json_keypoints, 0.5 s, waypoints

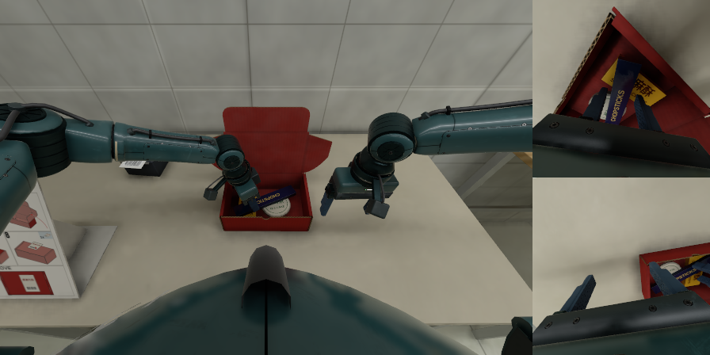R 381 -185 156, 3 4 -100, -6 100 4, 95. L 476 45 57, 8 -19 -98, 90 44 -1, 48. Base. Head 0 48. Camera 109 1 569, 67 0 -74, 0 -100 0
{"right": {"points": [377.6, -189.4, 276.2, 384.6, -242.1, 154.2, 377.6, -127.4, 158.4]}, "left": {"points": [466.4, 67.3, 174.6, 507.0, 60.0, 56.9, 445.9, 29.9, 57.4]}, "base": [0.0, 0.0, 0.000], "head": [0.000, 0.838]}

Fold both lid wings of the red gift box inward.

{"right": {"points": [416.2, -231.0, 288.6, 448.6, -231.0, 168.5, 415.9, -175.1, 177.5]}, "left": {"points": [465.2, 115.8, 266.7, 504.9, 92.7, 151.3, 445.1, 69.7, 153.2]}, "base": [0.1, -0.4, 0.000], "head": [-0.012, 0.834]}
